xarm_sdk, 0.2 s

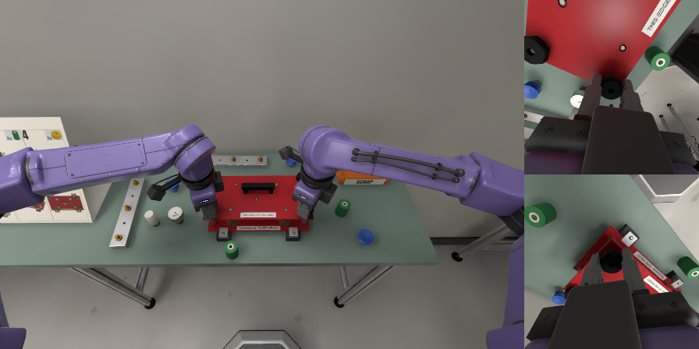R 433 -113 119, 0 0 -100, -80 60 0, 30. L 432 132 117, 0 0 -100, -95 -31 0, 30. Base. Head 0 52. Camera 126 0 639, 62 0 -78, 0 -100 0
right.set_servo_cartesian([433.4, -112.5, 118.7, 180.0, 0.1, -126.6])
right.set_gripper_position(274)
left.set_servo_cartesian([431.7, 131.8, 117.0, -180.0, 0.2, -72.0])
left.set_gripper_position(271)
base.move(0.0, 0.0, 0.0)
head.move(0.0, 51.6)

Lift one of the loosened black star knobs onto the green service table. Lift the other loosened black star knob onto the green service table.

right.set_servo_cartesian([433.6, -112.5, 127.6, 180.0, 0.1, -130.6])
right.set_gripper_position(5)
left.set_servo_cartesian([431.8, 130.9, 127.4, -180.1, -0.3, -77.3])
left.set_gripper_position(12)
head.move(-0.2, 51.6)
